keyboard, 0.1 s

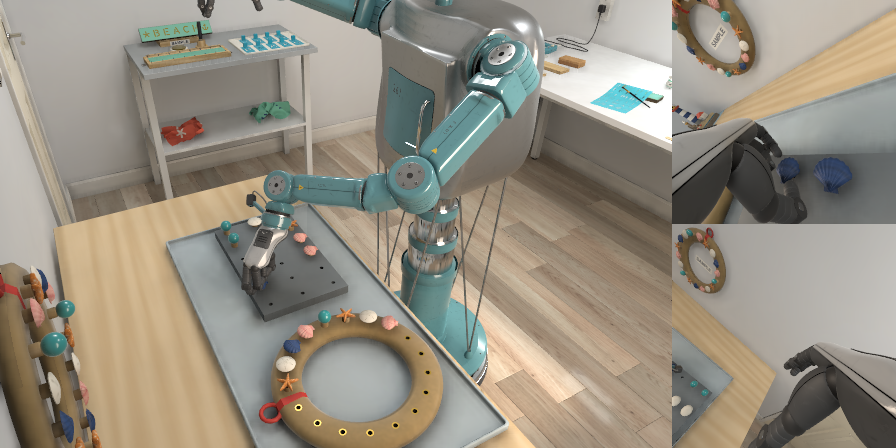R -225 285 1232, 0 100 0, -89 0 -45, 96, tips 15 -12 123, 21 106 124, 4 106 125. L -165 785 890, 0 100 -1, 37 1 93, 24, tips 16 -20 106, 17 -74 107, 7 -44 74. Base. Camera 820, 0 57 82, 100 0 0

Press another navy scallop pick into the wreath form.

L> f1
